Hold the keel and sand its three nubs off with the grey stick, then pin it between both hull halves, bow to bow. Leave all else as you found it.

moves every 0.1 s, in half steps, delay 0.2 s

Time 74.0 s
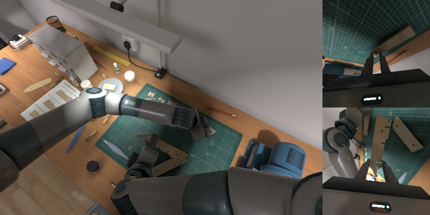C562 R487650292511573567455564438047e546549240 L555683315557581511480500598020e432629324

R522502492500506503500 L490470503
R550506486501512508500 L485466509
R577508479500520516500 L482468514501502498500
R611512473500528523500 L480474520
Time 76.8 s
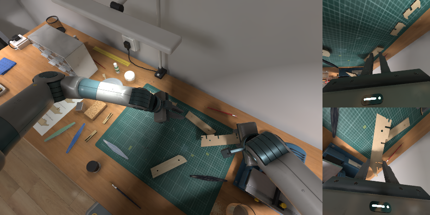C562 R575659299521591536492464593047e584575195 L521674331566575509498489599020e392618336

R426570551508574522500e443566585 L470496479504506498500
R419572548506564518500 L476496479
R418568542506554515500 L479496478502504497500
R432554535505538509500 L485496480
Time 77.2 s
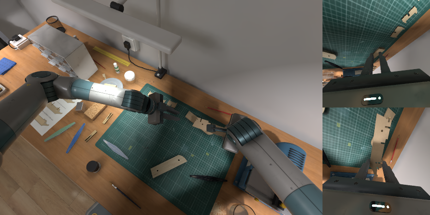C562 R567668307522593530537463585047e577585207 L516673329567573509501487599020e386618336

R449540523505526507500 L490496484501502498500
R469524511502514504500
R483510505
hold
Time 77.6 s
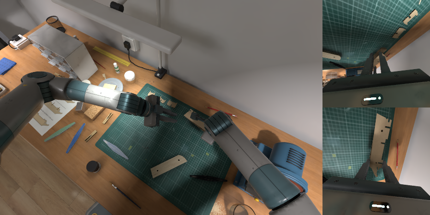C562 R555679314523594527561465571047e567594218 L513673326568572509503486599020e383618335

hold
hold
R500500497
R501504498
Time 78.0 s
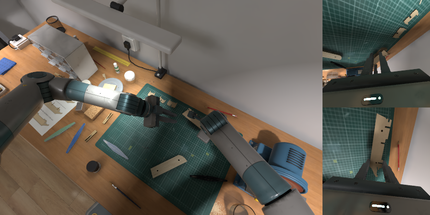C562 R554680314523594526562465570047e567594219 L513673326568573509503486599020e383618335

R500508500
R502512501500502503500
R500512503
R502510501
R502508501
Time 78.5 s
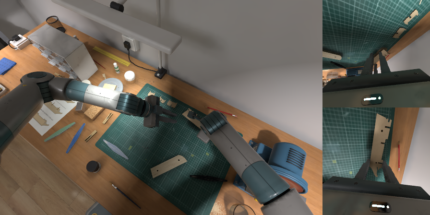C562 R554681315522594526562466570047e566595219 L513673326568573509503486599020e383618335

R503506500
R501504498
R501504498
hold
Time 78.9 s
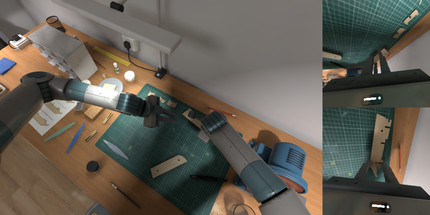C562 R554683315522594526563466570047e566596220 L513673326568573509503486599020e383618335

R501502498
R502502497
R504500495
R502500494
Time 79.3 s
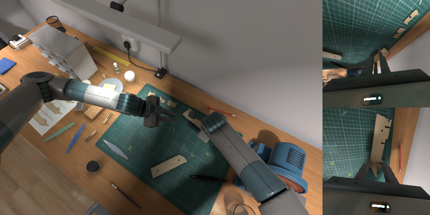C562 R555684316521594526563466570047e566597220 L513673326568573509503486599020e383618335

R504500495
hold
hold
R502498501498500503500
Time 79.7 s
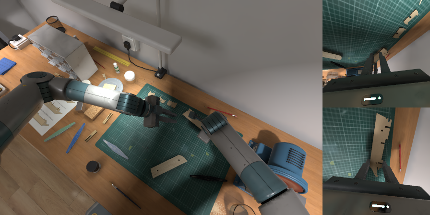C562 R555684315521594526563466570047e566597219 L513673326568573509503486599020e383618335

R502498501493500505500
R503498502490500510500
R504500501484500513500
R504502501481500518500
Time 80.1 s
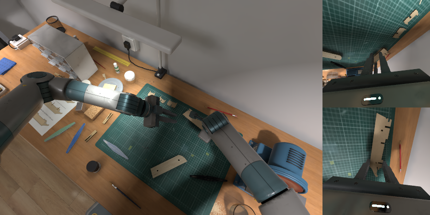C562 R555684315520595525564468570047e565597220 L513673326568573509503486599020e383618335

R501502498475500521500
R500504497474500523500
R500504497475500521500
R500506497480500520500
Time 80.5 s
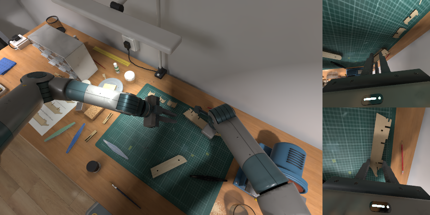C562 R556684316510598514566483573047e561596225 L513673326568573509503486599020e383618335

R498506496483500515500
R498506496490500510500
hold
hold
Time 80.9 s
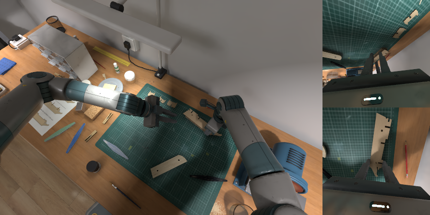C562 R556684316500600503567498574047e555597231 L513673326568573509503486599020e383618335

hold
hold
hold
hold
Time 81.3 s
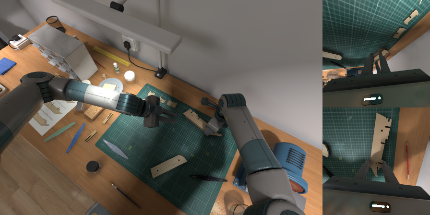C562 R556684316498600501567500574047e554597232 L513673326568573509503486599020e383618335

hold
hold
R500500497
R500496497
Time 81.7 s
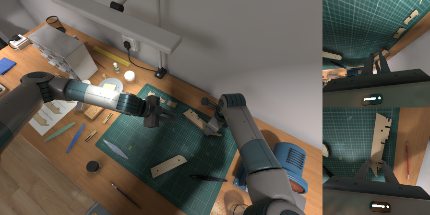C562 R555684316498600501567500574047e554597232 L513673326568572509503486599020e383618335

R500490497
R500486497
R500484497
R498482496
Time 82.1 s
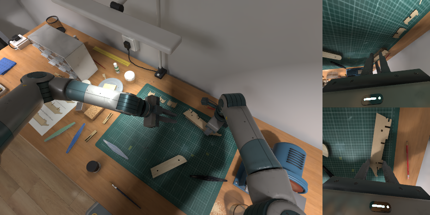C562 R555684316498600501567500574047e554596232 L513673326568573509503486599020e383618335

R499486494504500498500
R499490494509500492500
R498494493518500484500
R495494493526500477500
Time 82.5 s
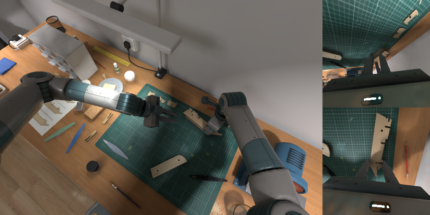C562 R555682316499600502567500574047e555595231 L513673326568573509503486599020e383618335

R491492493529500472500
R491492493532500472500
R491492493527500478500
R492494494521500483500
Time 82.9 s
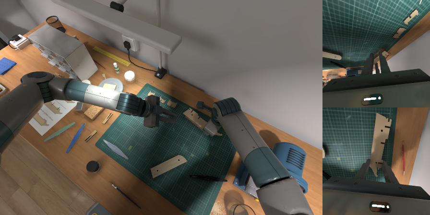C562 R555681315512598515566481573047e564594223 L513673326568573509503486599020e383618335

hold
hold
hold
R500498497501500498500
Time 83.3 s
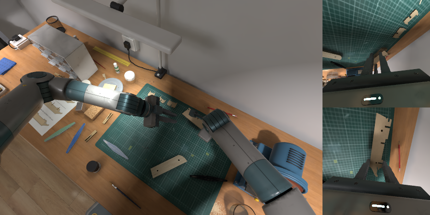C562 R554680315520595525564468570047e566594220 L513673326568573509503486599020e383618335

hold
hold
hold
R500500497
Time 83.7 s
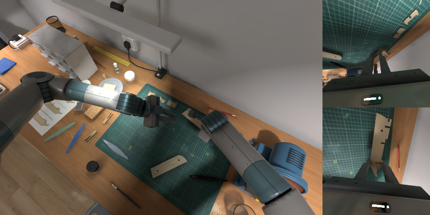C562 R554680315521594526563466570047e567594219 L513673326568573509503486599020e383618335

R501502498
R500506500500500497500
R502510501
R500510500500502497500
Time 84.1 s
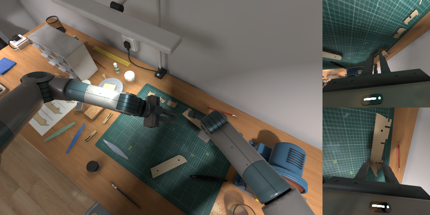C562 R554681315522594526563466570047e566594220 L513673326568573509503486599020e383618335

R503508500500502497500
R503506500
R504506498
R501504498
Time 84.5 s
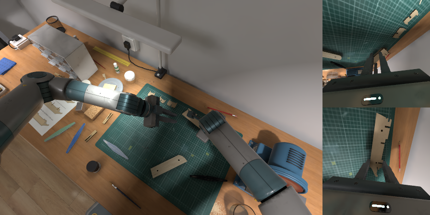C562 R554682315523594525563466570047e565595220 L513673326568573509503486599020e383618335

R501504498
R501502498
R502502497
hold
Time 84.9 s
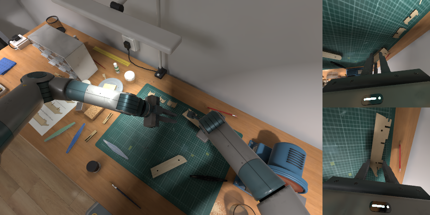C562 R554684316524594525563465569047e565596221 L513673326568573509503486599020e383618335

R504500495
R505500494
hold
hold
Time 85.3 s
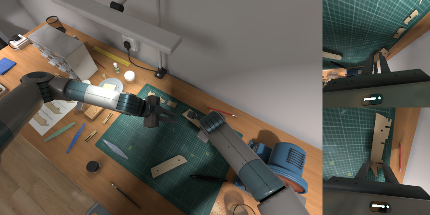C562 R555684315523594526563465569047e565596220 L513673326568573509503486599020e383618335

R503498500
R502498501496500502500
R502498504493500505500
R503498502488500509500
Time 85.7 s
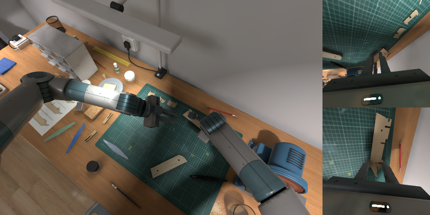C562 R555684315523594525563466570047e565596220 L513673326568573509503486599020e383618335

R504498501484500513500
R503500500481500518500
R500500500478500521500
R500500497477500523500
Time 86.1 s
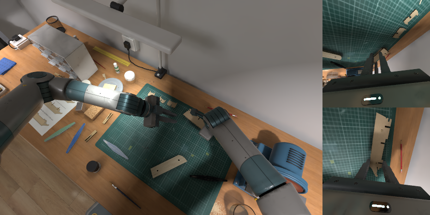C562 R556684316518596519565473572047e564595222 L513673326568573509503486599020e383618335

R498500496475500521500
R498502496480500520500
R497502498483500515500
R498500496490500510500
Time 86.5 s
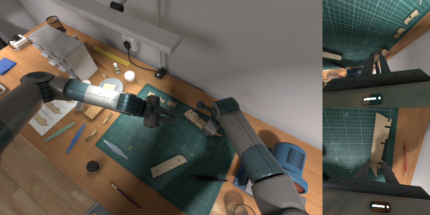C562 R556684316505600505567493574047e557596229 L513673326568573509503486599020e383618335

hold
hold
hold
hold
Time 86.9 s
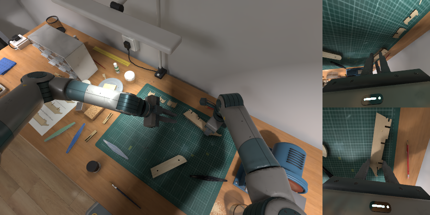C562 R556685316501600500567499574047e554596232 L513673326568573509503486599020e383618335

hold
hold
hold
R500498497
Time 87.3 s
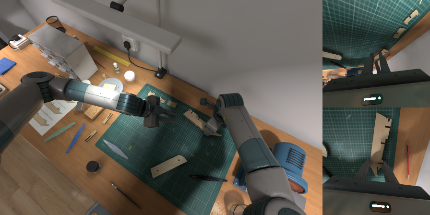C562 R556685316501600500567499574047e554596232 L513673326568573509503486599020e383618335

R500502497
R498506496
R498508496
R498506496
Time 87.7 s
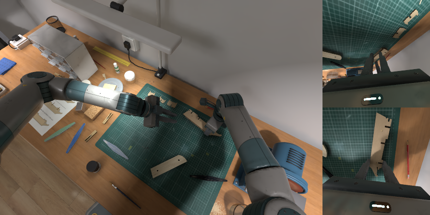C562 R556685316501600500567499574047e554597232 L513673326568573509503486599020e383618335

hold
R500500497500500500521
hold
hold
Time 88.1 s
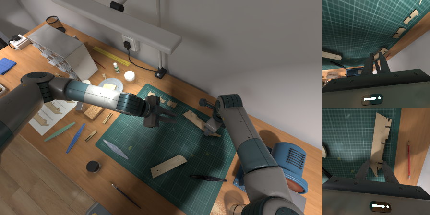C562 R555686316501600500567499574065e553597232 L513673326568573509503486599020e383618335

hold
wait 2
R500492497
R498482496
R495466496500502500500
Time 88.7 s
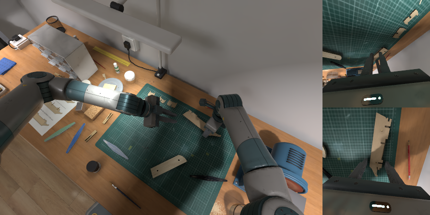C562 R555686316501600500567499574068e553597233 L513673326568573509503486599020e383618335

R491450495501506498500
R477430494502512497500
R462414493505518494500
R443400488506528492500 L500498497
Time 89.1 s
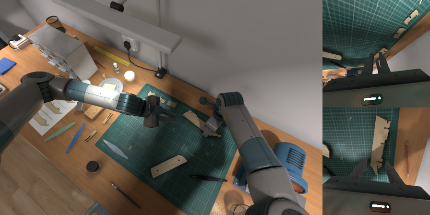C562 R554680315501600501569499572068e556594231 L513673326568573509503486599020e383618335

R428396481509536489500
R416400474510546487500
R411410468512550484496
R407422463514554486500
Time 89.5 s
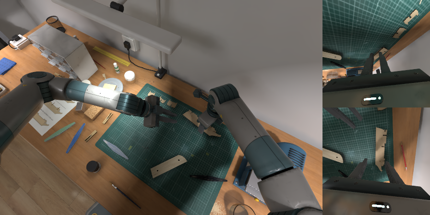C562 R544665314508600504580491559068e561585229 L513673326568573509503486599020e383618335

R408432458517556485500
R408444455520560485500
R409454451522562485500
R410464449524562486500
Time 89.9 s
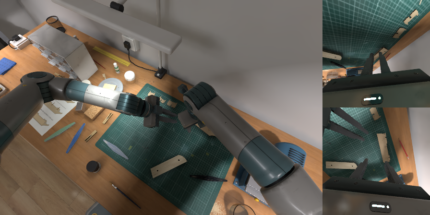C562 R530653308518598509593480532064e561578229 L513673326568573509503486599020e383618335

R412472446527562485500
R416482444530562488500
R419490441533562488500e463504534
R422500441534562489500e455490541
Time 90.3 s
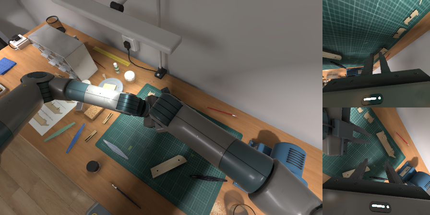C562 R516649300530594515595470496064e558577233 L513673326568573509503486599020e383618335

R424508438536562490500e443472549
R428518436539562490500e435468553
R434528435541562489500e423466559
R441542433545562492500e416480558 Le504504501
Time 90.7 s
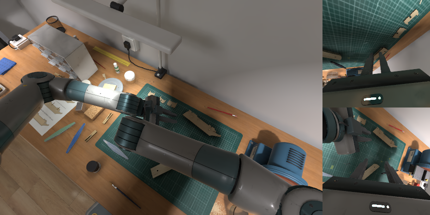C562 R505649293541589520588468464064e552576238 L513673326568573509503486599020e383618335

R452556432546562493500e415512553
R466574430548558494500e429558538
R478590431548554494500e439594526
R491598437544548496500
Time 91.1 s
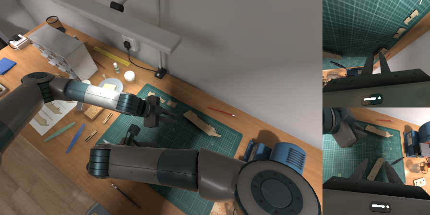C562 R496656283553581525568477430064e540572247 L513673326568572509503486599020e383618335

R501594447538540497500
R508578461530530498500
R509560472520520498500e494578485
R505536484511510499500e501554486
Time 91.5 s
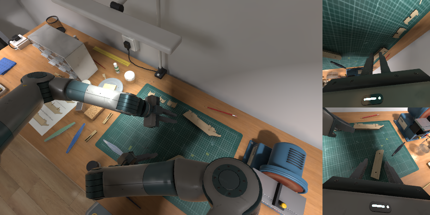C562 R495673273562573529546496411064e531591249 L513673326568573509503486599020e383618335

R503518490
hold
hold
hold
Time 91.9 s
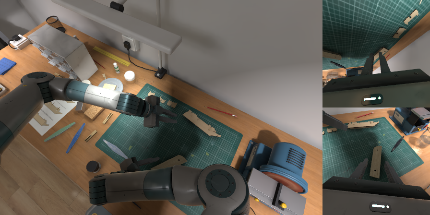C562 R496677271564571530542500409064e531598248 L513673326568573509503486599020e383618335

R503504500
R506514499
R512528501
R513538503
R515542504
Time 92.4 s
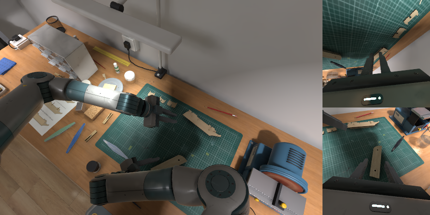C562 R496679271564571530542500409064e531599247 L513673326568573509503486599020e383618335

R513540503
R512530501
R506520499
hold
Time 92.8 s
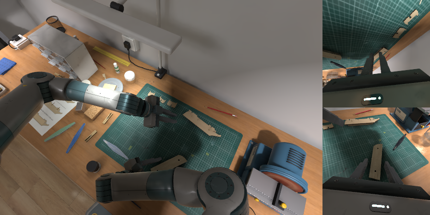C562 R498684272564571529542500409064e532602246 L513673326568573509503486599020e383618335

hold
hold
R500498497500500500460
R500498497500500500460
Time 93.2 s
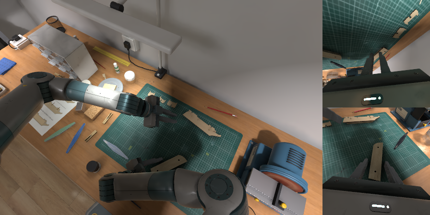C562 R499687272564571530542500409064e532603245 L513673326568573509503486599020e383618335

R500498497500500500460
R501498498500500500490
R501498498500500500490
R501498498500500500490
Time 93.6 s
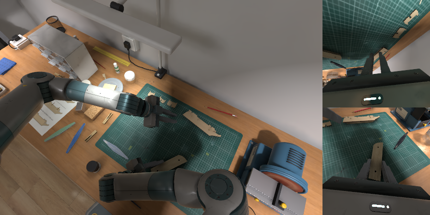C562 R499687272564571529542500409041e532603245 L513673326568573509503486599020e383618335

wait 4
R498492499
R498484499
R505470504502500504500 L501496496
R511458511502500507500 L499496494
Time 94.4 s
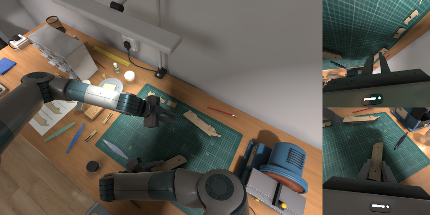C562 R499686272564571529542500409041e532602245 L513673326568573509503486599020e383618335

R528444529502502517500e557438486 L499492489503502500500
R541434548499504527500 L497490485503504500500
R559430567499506543500 L495486478504506498500
R570430583499506556500 L494482472505506497540
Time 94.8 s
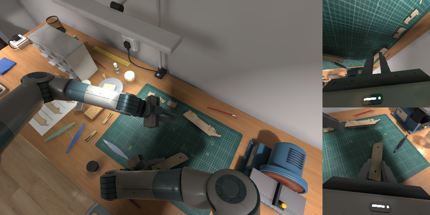C562 R502679276559575529541503409041e539595244 L512672325568572509503485599020e383618335

R573434591501508567500 L492478465505506497540
R572438593502510575500e629454385 L491474463507508495540
R566444588501512582500e614476381 L489472459507508495511
R560448583503514586500 L489472459508510493500
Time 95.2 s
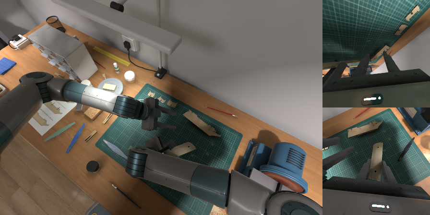C562 R513670289533591525534514407041e560584230 L511669320570571508506482598062e382618335

R551452574503516589500 L488470457508510493500
R542456563504518592500 L489470456508510493500
R527460547505520593500 L487468454508510493500
R511462529507520592500 L486468456508510493500
